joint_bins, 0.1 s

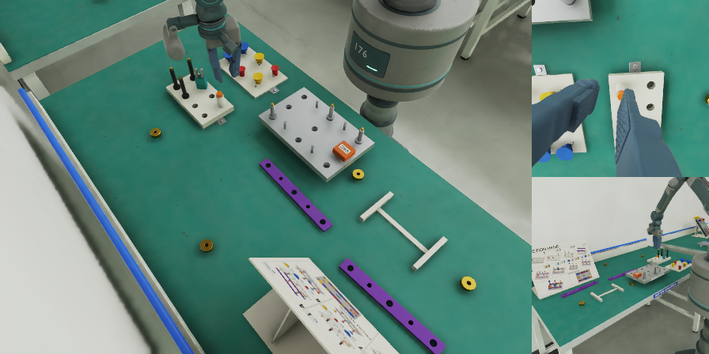R joints 14 41 99 1 40 94, 586 -141 974, 0 1 -100, 95 -32 0, 25. Torso joints 281. Base. Camera 942 549 1652, -31 -45 -84, -79 61 -3

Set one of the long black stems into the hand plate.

133 135 115 128 134 131 70 128 128 128 128
